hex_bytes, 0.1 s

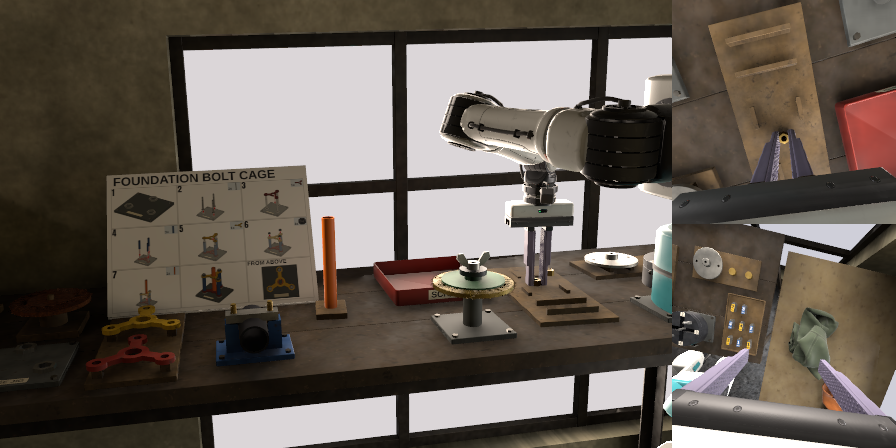R 997 148 1331, 0 100 0, 97 0 23, 128. L 409 448 1367, 0 100 0, -100 0 -2, 16. Base. Camera 471, -1 22 97, 100 3 0

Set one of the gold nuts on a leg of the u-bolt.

80080080080080080000080D8037738008017E6FF3800800800
